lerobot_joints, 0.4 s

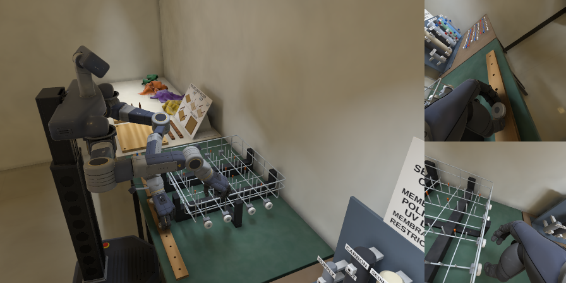R joints 81 100 -92 86 105 -57 14, 502 -412 222, -9 22 -97, 99 -9 -12, 46, tips 15 17 124, 24 77 126, 6 77 125, -10 40 66, -21 39 60. L joints -34 78 -106 65 57 -42 48, 289 -327 30, 0 0 -100, -35 94 0, 30, tips 15 -22 125, 24 -68 126, 6 -67 125, -10 -40 66, -22 -39 59. Torso joints 574. Base. Camera 264 -1349 986, 21 85 -48, 97 -23 0
{"right_j1.pos": 80.8, "right_j2.pos": 99.7, "right_j3.pos": -91.9, "right_j4.pos": 86.2, "right_j5.pos": 104.7, "right_j6.pos": -56.6, "right_j7.pos": 13.7, "right_grip.pos": 48, "right_thumb_x.pos": 15.3, "right_thumb_y.pos": 16.5, "right_thumb_z.pos": 124.2, "right_index_x.pos": 24.0, "right_index_y.pos": 76.9, "right_index_z.pos": 125.8, "right_middle_x.pos": 6.4, "right_middle_y.pos": 77.5, "right_middle_z.pos": 125.3, "right_ring_x.pos": -9.6, "right_ring_y.pos": 40.3, "right_ring_z.pos": 65.9, "right_little_x.pos": -21.4, "right_little_y.pos": 39.0, "right_little_z.pos": 59.6, "left_j1.pos": -33.9, "left_j2.pos": 77.9, "left_j3.pos": -105.8, "left_j4.pos": 64.8, "left_j5.pos": 56.7, "left_j6.pos": -41.5, "left_j7.pos": 48.1, "left_grip.pos": 32, "left_thumb_x.pos": 14.6, "left_thumb_y.pos": -22.4, "left_thumb_z.pos": 124.7, "left_index_x.pos": 24.0, "left_index_y.pos": -68.1, "left_index_z.pos": 125.6, "left_middle_x.pos": 5.9, "left_middle_y.pos": -67.2, "left_middle_z.pos": 125.3, "left_ring_x.pos": -10.1, "left_ring_y.pos": -40.2, "left_ring_z.pos": 65.8, "left_little_x.pos": -21.6, "left_little_y.pos": -39.2, "left_little_z.pos": 59.5, "t1.pos": 573.5, "forward.pos": 0.0, "left.pos": 0.0, "turn_left.pos": 0.0}

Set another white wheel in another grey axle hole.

{"right_j1.pos": 80.8, "right_j2.pos": 99.6, "right_j3.pos": -91.9, "right_j4.pos": 86.2, "right_j5.pos": 104.7, "right_j6.pos": -56.6, "right_j7.pos": 13.7, "right_grip.pos": 48, "right_thumb_x.pos": 15.4, "right_thumb_y.pos": 16.0, "right_thumb_z.pos": 124.2, "right_index_x.pos": 24.0, "right_index_y.pos": 76.9, "right_index_z.pos": 125.8, "right_middle_x.pos": 6.5, "right_middle_y.pos": 76.9, "right_middle_z.pos": 125.9, "right_ring_x.pos": -9.7, "right_ring_y.pos": 40.2, "right_ring_z.pos": 65.4, "right_little_x.pos": -21.2, "right_little_y.pos": 39.0, "right_little_z.pos": 59.7, "left_j1.pos": -33.6, "left_j2.pos": 78.7, "left_j3.pos": -105.3, "left_j4.pos": 65.8, "left_j5.pos": 57.2, "left_j6.pos": -42.5, "left_j7.pos": 48.1, "left_grip.pos": 14, "left_thumb_x.pos": 16.0, "left_thumb_y.pos": -35.3, "left_thumb_z.pos": 121.7, "left_index_x.pos": 23.0, "left_index_y.pos": -61.7, "left_index_z.pos": 123.5, "left_middle_x.pos": 6.1, "left_middle_y.pos": -63.0, "left_middle_z.pos": 123.3, "left_ring_x.pos": -10.1, "left_ring_y.pos": -40.2, "left_ring_z.pos": 62.8, "left_little_x.pos": -20.5, "left_little_y.pos": -39.2, "left_little_z.pos": 56.4, "t1.pos": 573.6, "forward.pos": 0.0, "left.pos": 0.0, "turn_left.pos": 0.0}
